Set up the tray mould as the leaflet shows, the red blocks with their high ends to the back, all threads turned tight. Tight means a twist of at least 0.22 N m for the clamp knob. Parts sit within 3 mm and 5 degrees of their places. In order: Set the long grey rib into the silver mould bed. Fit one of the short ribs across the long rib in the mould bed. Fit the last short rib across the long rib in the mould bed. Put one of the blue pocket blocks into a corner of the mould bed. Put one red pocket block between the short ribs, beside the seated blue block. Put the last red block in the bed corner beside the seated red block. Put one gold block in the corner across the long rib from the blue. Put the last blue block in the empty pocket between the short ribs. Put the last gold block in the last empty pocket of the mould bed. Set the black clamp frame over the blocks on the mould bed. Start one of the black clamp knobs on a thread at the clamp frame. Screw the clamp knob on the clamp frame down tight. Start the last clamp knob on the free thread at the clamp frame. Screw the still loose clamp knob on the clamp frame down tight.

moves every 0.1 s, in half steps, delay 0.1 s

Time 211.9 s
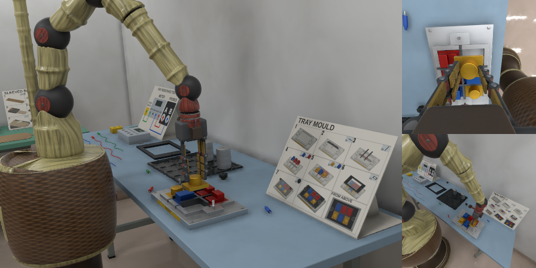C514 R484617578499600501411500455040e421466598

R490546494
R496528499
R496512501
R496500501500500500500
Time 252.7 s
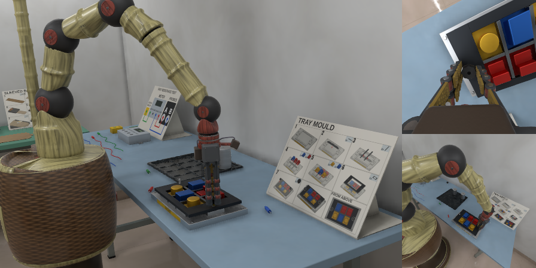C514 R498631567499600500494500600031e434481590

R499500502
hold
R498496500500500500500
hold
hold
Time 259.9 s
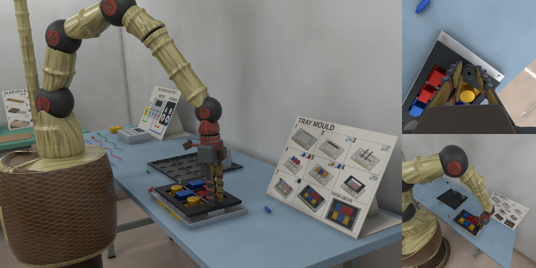C514 R499631567499600501449500414030e436481589

R493496506496616501500
R493496506498616500500
R495496505498616500500
R495496505498616500500
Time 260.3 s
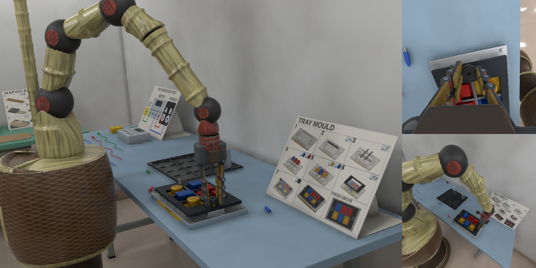C514 R499631567499600500402500480030e435481589

R496496507498616500500
R496496507498616500500
R498496507498616500500
R498496507498616500500
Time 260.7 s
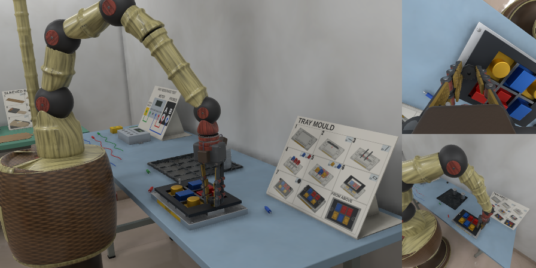C514 R498631567499600500419499559030e435481589

R498496507498614500500
R497496505498600500500
R499496504498582500500
R499496504498550500500
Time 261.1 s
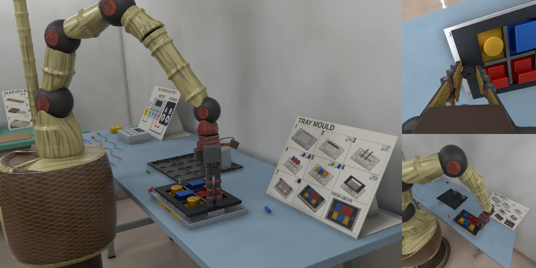C514 R498631567499600500482500598030e435481589

R499496504498520500500
R499496504498504500500
hold
R498496500500500500500
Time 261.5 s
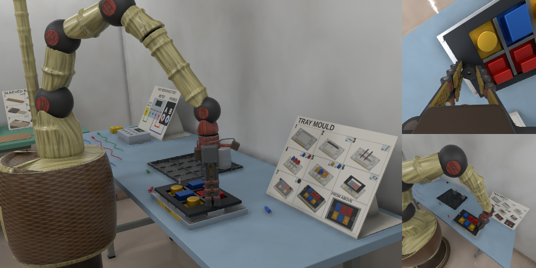C514 R498631567499600500498500600030e435481589

hold
hold
hold
R498496500500500500500
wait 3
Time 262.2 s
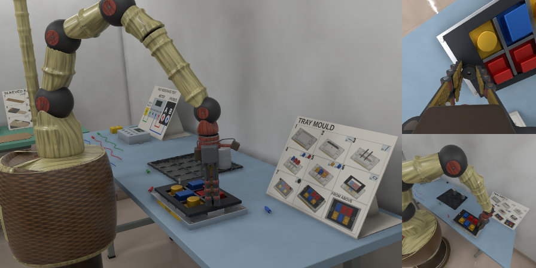C514 R498631567499600500498500600030e435481589

hold
R498496500500500500514
hold
hold
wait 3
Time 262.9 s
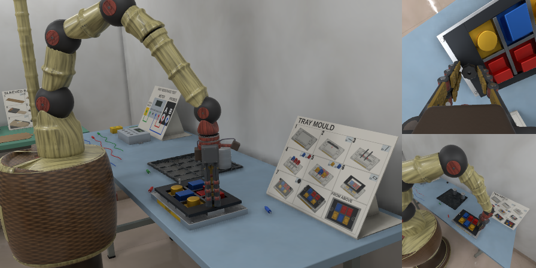C514 R498631567499600500499500600042e435481589

hold
hold
R496498501498486500500
R499498502498460500500
R499496504500430500500
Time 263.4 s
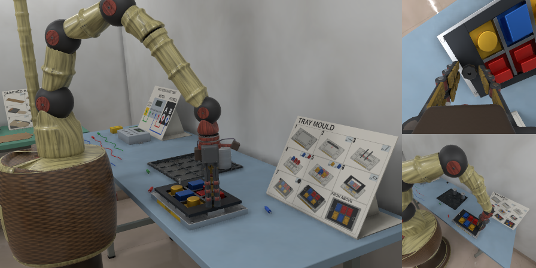C514 R498631567498600500495500600044e435481589

R499496502500404500500
R498496500500390500500
R498496500500386502500
R500496500502386501500
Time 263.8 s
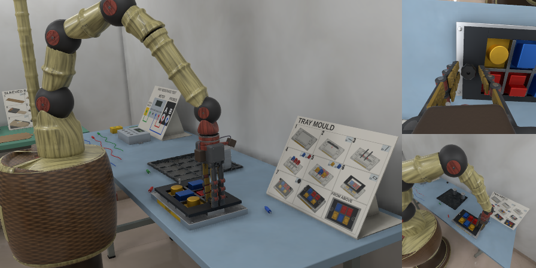C514 R498632567499600499437500578044e436481590

R500496500502384501500
R498496500500384500500
R499496502500384500500
R499496502500386500500
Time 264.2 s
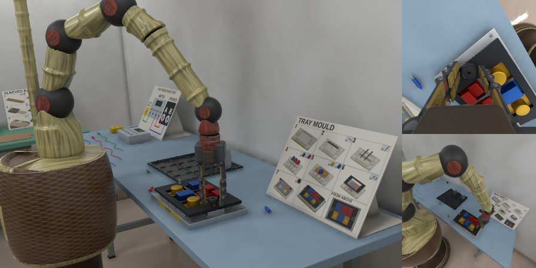C514 R499631567499600500400499506044e436481589

R499496502500386502500
R498496500500384502500
R498498500502384501500
R498496500502384501500
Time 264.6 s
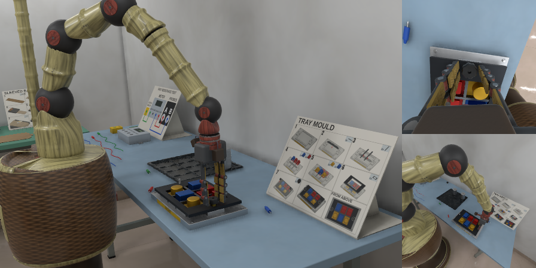C514 R499631567498600499428498431044e436481590

R497496503500384500500
R499496502500384500500
R497498503500386500500
R497496503500386502500
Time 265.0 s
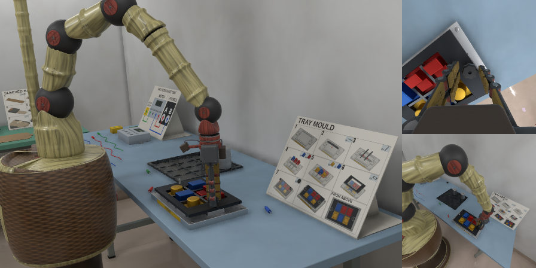C514 R499631568499600500503500400044e436481590

R496496501500384502500
R496496501500384500500
R496498501502386500500
R496496501502386501500
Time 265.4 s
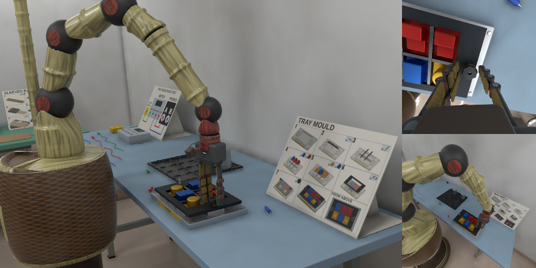C514 R499632568499600499576501435044e436481590

R496496501500384502500
R496496501500384500500
R496496501500384500500
R496496501500392500500
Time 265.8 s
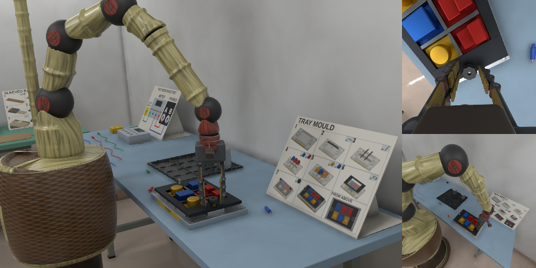C514 R499632568498600500599502512044e436480590

R498496500500410500500
R498496500500438500500
R498496500500470500500
hold
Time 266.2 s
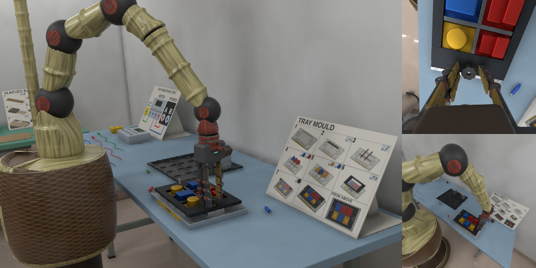C514 R498631568499600499572501569044e436480590

hold
R498496500500500500476
hold
hold
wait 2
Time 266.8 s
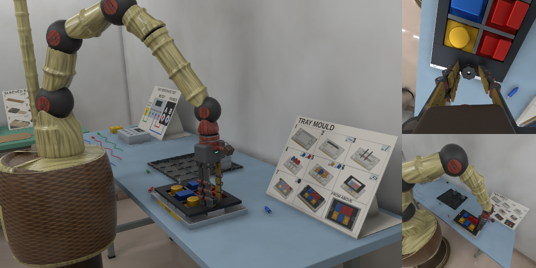C514 R499631568499600499569501572044e436480590

hold
hold
hold
hold
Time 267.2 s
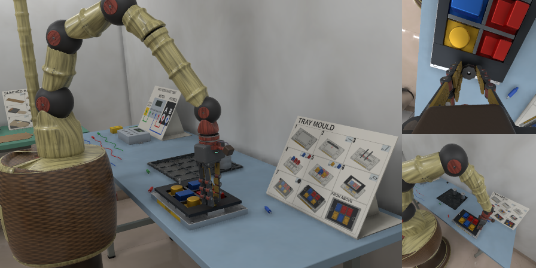C514 R498631568499600499569501572031e436480590

hold
R497498503500512500500
R497498503500538500500
R497498503500570500500
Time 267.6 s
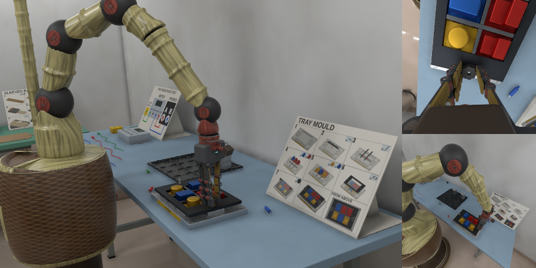C514 R498631568499600499574501568030e436480590

R497498503500596498500
R497498503500610498500
R497498503500614498500
R497498503498614499500
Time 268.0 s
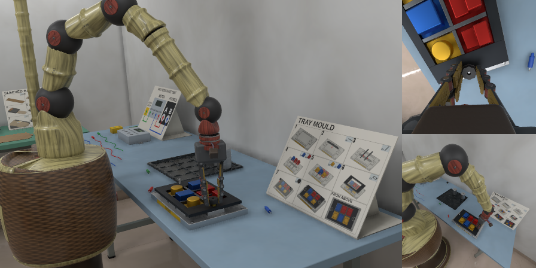C514 R499631568498600500600502505030e436480589

R497498503498616499500
R496498501498616499500
R494498501498616499500
R494498501498616499500
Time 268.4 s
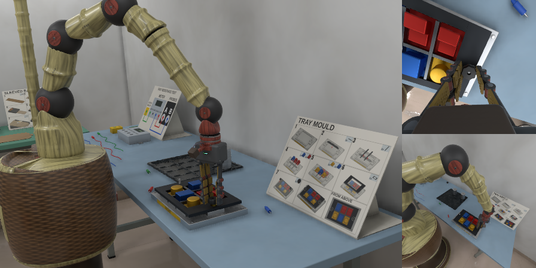C514 R499631568498600500571502430030e437481589

R495498503498616499500
R495498503496616499500
R495498503496616499500
R495498503496616499500
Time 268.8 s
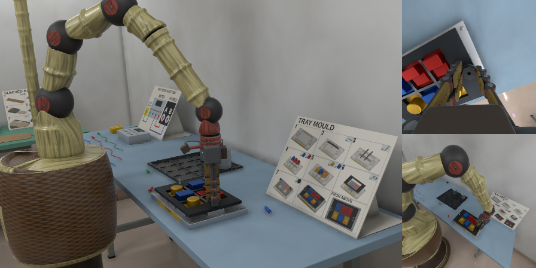C514 R499632567499600501496501400030e436481589

R493498504496616499500
R493498504496616501500
R493498506496616501500
R495498505496616501500
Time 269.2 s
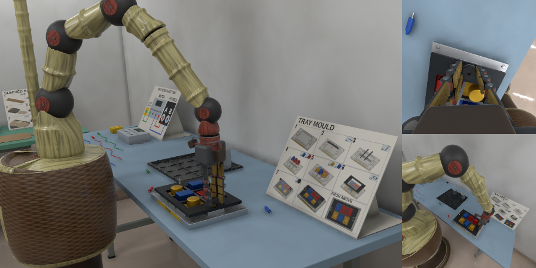C514 R499632567499600501424500435030e436481589

R495498505498616500500
R495498505498616500500
R495498505498616500500
R496498507498616500500
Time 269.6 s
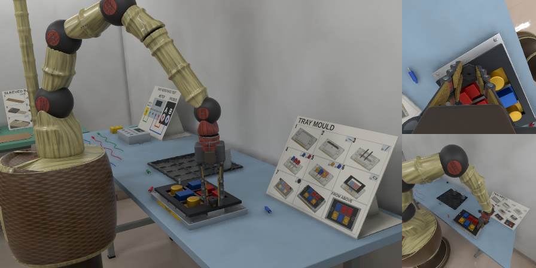C514 R499632567499600500401499513030e436481589

R496498507498616500500
R498498507498616500500
R498498507498616500500
R497498505498606500500
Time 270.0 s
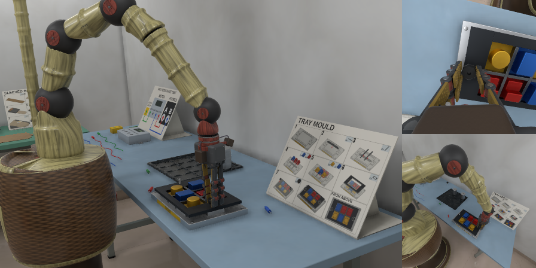C514 R498632567499600500443499582030e436481589

R497498505498590500500
R497498505498564500500
R499498504498532500500
hold
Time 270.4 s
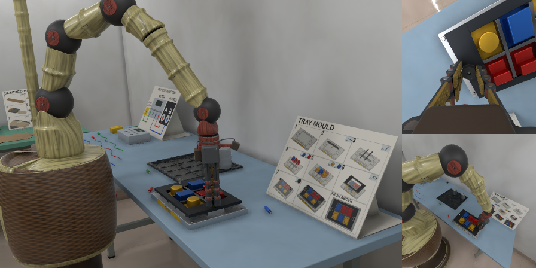C514 R498632567499600500496500600030e436481589

hold
R498496500500500500500
hold
hold
hold
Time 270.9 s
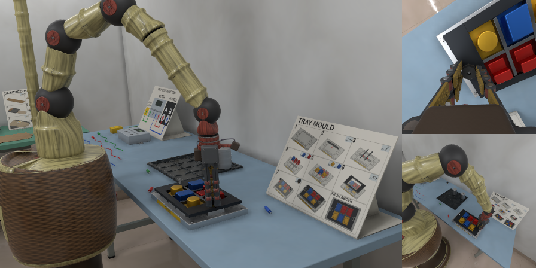C514 R498632567499600500498500600030e436481589

R498496500500500500513
hold
hold
hold
hold
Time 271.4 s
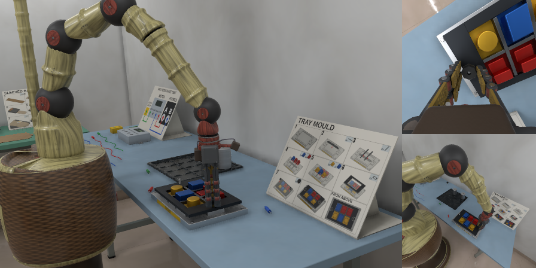C514 R498632567499600500498500600038e436481589

hold
R497498503500498500500
R497498503498478500500
R499498504498452500500
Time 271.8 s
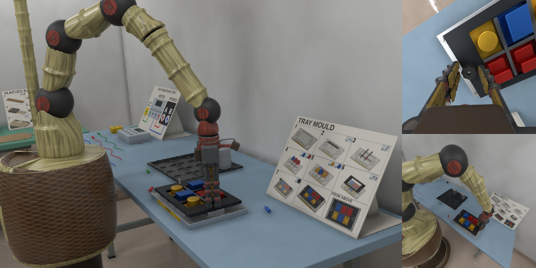C514 R498632567499600500496500600043e436481589

R499496502500422500500
R498496500500400500500
R498496500500388502500
R498496500500386502500
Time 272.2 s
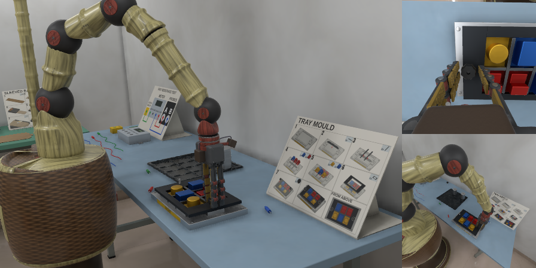C514 R498632567499600499441500580043e436481589

R500496500500384502500
R498496500502384500500
R499496502502384501500
R498496500500386502500
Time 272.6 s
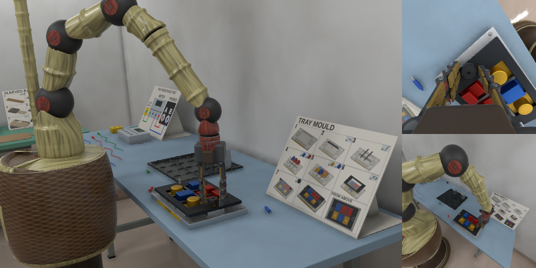C514 R499632567499600500401499510043e436481589

R499496502500386500500
R499498502500384500500
R499496502500384502500
R499496502500384502500
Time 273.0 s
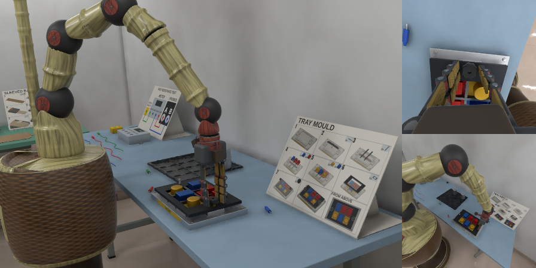C514 R499632568499600499426499433043e436481589

R498496500502384500500
R496498501502386500500
R496496501500386502500
R499496502500384502500
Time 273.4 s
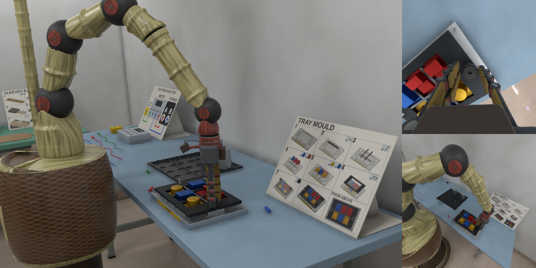C514 R499632568499600500499500400043e437481589

R499496502500384500500
R496496501500384500500
R494496501500384500500
R496496501500386500500
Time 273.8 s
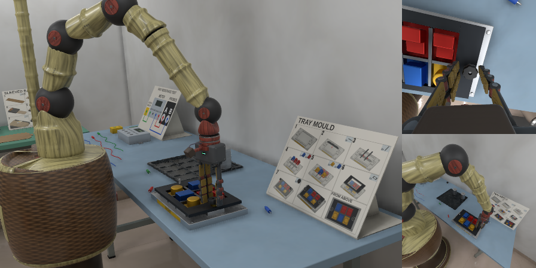C514 R499632568499600499573501432043e437480589

R498496500500386502500
R498496500500384502500
R498496500502384500500
R496498501502386500500
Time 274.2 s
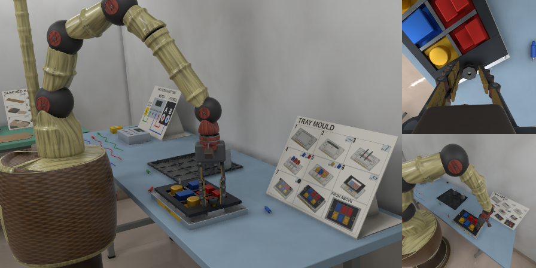C514 R499632568498600499600502508043e437480590

R496496501500398500500
R496496501500416500500
R498496500500446500500
hold
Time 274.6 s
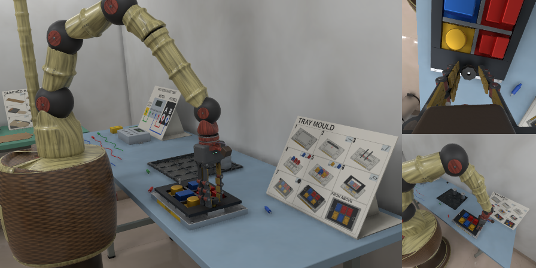C514 R498632568499600500572501569043e437480589

R498496500500496500500
R498496500500500500476
hold
hold
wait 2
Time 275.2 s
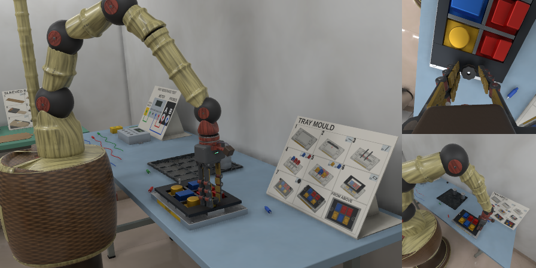C514 R499632568499600500569501572043e437480589

hold
hold
hold
hold
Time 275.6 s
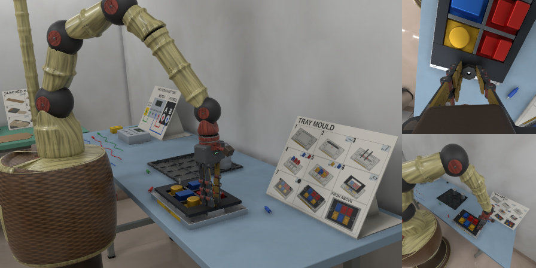C514 R498632568499600500569501572031e437480589

hold
hold
R499496502500520500500
R499496502500548500500
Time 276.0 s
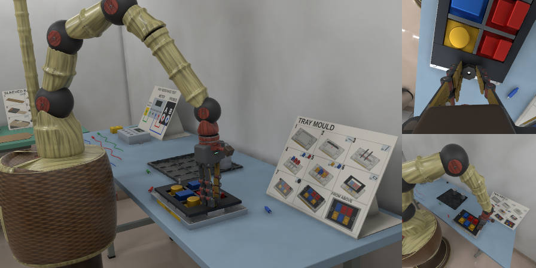C514 R498632568499600500569501572030e437480589

R499496502500578498500
R499496502500600498500
R497496503498612499500
R497496503498616499500
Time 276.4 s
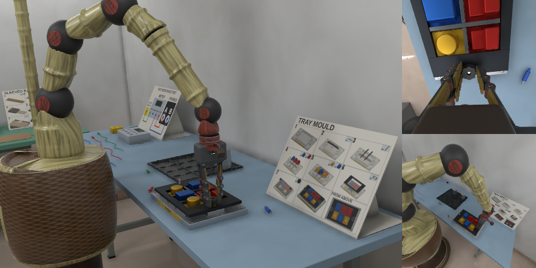C514 R499632568498600500595501530030e437480589

R497496503498616499500
R497498503498616499500
R497498503498616499500
R495498503498616499500
